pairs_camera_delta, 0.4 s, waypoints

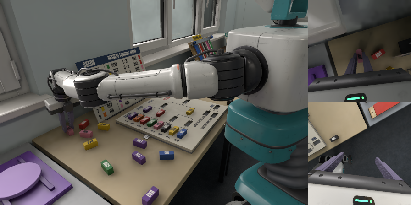R 596 -166 1019, 4 90 43, 95 -16 26, 128. L -384 112 873, -15 80 58, 70 -33 63, 20. Base. Camera 488, -4 -90 -43

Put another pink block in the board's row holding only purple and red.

R: position x=+0 y=+0 z=-1 rotation rx=+0.1 ry=-0.6 rz=-0.2 | L: position x=+1 y=-29 z=-13 rotation rx=+0.0 ry=-0.6 rz=-0.1 grip=-20 | base forward=+0 left=+0 turn_left=+0.0
